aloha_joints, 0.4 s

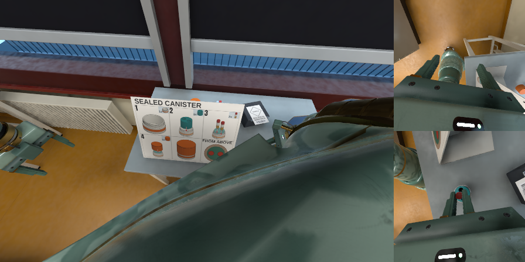R joints -49 13 47 134 101 -109 141, 128 -382 956, 24 34 -91, 81 -58 0, 15. L joints 54 52 -49 111 120 -134 133, 419 281 1082, 1 0 -100, 57 -82 0, 89. Torso joints 458. Base. Camera 88 -33 1478, 42 -25 -87, -50 -86 0
[0.936, 0.899, -0.852, 1.944, 2.102, -2.340, 2.321, 0.81, -0.848, 0.223, 0.814, 2.332, 1.763, -1.906, 2.457, 0.13, 0.458, 0.000, 0.000, 0.000]

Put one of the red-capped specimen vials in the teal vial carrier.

[0.938, 0.900, -0.853, 1.944, 2.104, -2.341, 2.321, 0.81, -0.807, 0.193, 0.771, 2.320, 1.708, -1.912, 2.451, 0.00, 0.457, 0.000, 0.000, 0.000]
